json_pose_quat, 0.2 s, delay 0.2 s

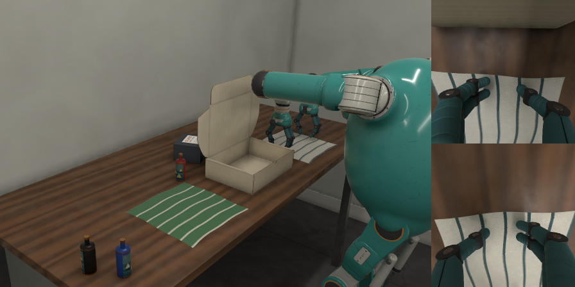R 499 -227 29, -2 0 -100, -99 -13 2, 44, tips 0 -31 145, 12 30 146, -12 30 146. L 473 0 31, -2 0 -100, 99 13 -2, 44, tips 0 32 145, 12 -30 147, -12 -30 147. Base. Camera -540 1350 704, 67 -65 -38, -69 -73 3
{"right": {"position": [0.499, -0.227, 0.029], "rotation": [0.005, 0.752, -0.659, -0.009], "gripper": 0.044, "thumb": [0.000, -0.031, 0.145], "index": [0.012, 0.030, 0.146], "middle": [-0.012, 0.030, 0.146]}, "left": {"position": [0.473, 0.000, 0.031], "rotation": [0.008, -0.659, -0.752, 0.005], "gripper": 0.044, "thumb": [0.000, 0.032, 0.145], "index": [0.012, -0.030, 0.147], "middle": [-0.012, -0.030, 0.147]}, "base": [0.000, 0.000, 0.000]}

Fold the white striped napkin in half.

{"right": {"position": [0.499, -0.227, 0.023]}, "left": {"position": [0.473, 0.000, 0.024], "gripper": 0.045, "thumb": [0.000, 0.032, 0.146], "index": [0.012, -0.030, 0.146], "middle": [-0.012, -0.030, 0.146]}}
